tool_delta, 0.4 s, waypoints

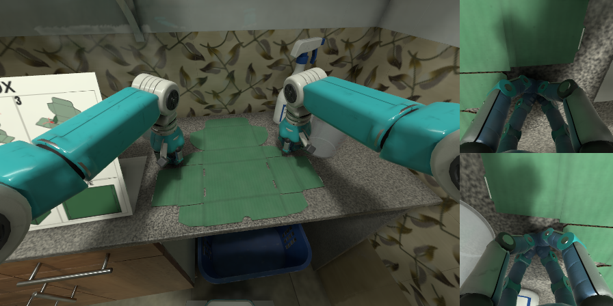R 189 372 395, 13 98 16, -79 0 61, 0, tips 0 -4 121, 6 0 121, 0 4 121, -6 0 121. L -169 372 346, -11 99 10, -59 1 -80, 0, tips 0 4 121, 6 0 121, 0 -4 121, -6 0 122. Base. Head 0 45. Camera 383, 0 71 71, 100 0 0

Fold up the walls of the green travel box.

R516498500494512500500t500526477i463500464m500464463r536500463 L516501500507507501500t500474478i465500463m500535464r536500463 B500500500
